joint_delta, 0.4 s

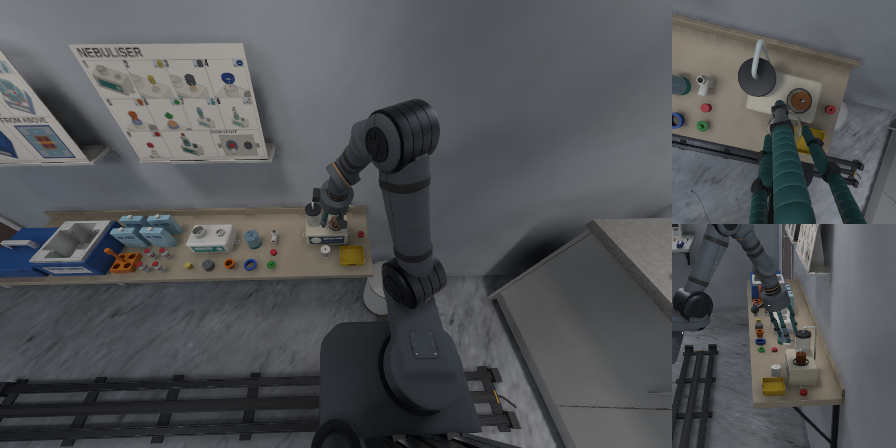R joints 1 -30 19 129 -9 15 -25, 550 175 192, 30 14 -94, 80 -57 17, 57. Torso joints 813. Camera 15 165 840, 61 -2 -79, -3 -100 0

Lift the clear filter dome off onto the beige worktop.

R318675531612420334624494
